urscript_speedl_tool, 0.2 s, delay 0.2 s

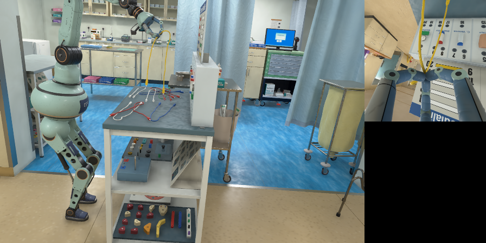R -113 58 1491, 72 62 -32, 52 -16 84, 3, tips 0 -8 132, 9 4 132, -7 6 133. Base. Camera 1336, 2 33 94, 100 -7 0

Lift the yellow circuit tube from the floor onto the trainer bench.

speedl(in_tool([0.008, -0.002, 0.007, 0.00, 0.03, 0.15]), a=5)
rq_move(255)
set_thumb([0.000, 0.000, 0.000])
set_index([0.000, 0.000, 0.000])
set_middle([0.000, 0.000, 0.000])
set_base([0.000, 0.000, 0.00])
